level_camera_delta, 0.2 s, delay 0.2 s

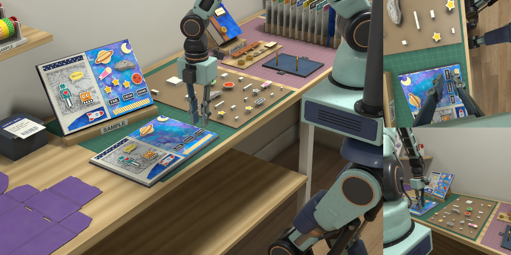R -15 856 1579, 1 100 0, 83 -1 -55, 22. Base. Camera 917, -2 49 87, 100 4 0

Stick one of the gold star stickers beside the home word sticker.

R514482522500468500511 B500500500
